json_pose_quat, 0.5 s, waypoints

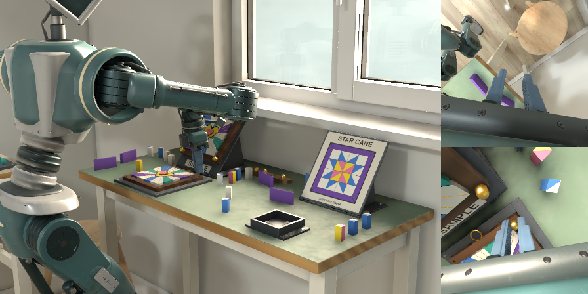R 419 -83 42, 9 -5 -99, -39 -92 1, 13. L 290 398 155, 0 -1 -100, 80 60 -1, 28. Base. Camera -763 -1481 572, 65 72 -25, 74 -68 -2
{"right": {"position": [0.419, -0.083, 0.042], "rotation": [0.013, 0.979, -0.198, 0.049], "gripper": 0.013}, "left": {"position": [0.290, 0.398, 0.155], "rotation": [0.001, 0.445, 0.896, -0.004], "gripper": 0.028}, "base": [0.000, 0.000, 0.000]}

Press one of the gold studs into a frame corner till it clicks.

{"right": {"position": [0.419, -0.083, 0.034], "gripper": 0.000}, "left": {"position": [0.290, 0.398, 0.154]}}
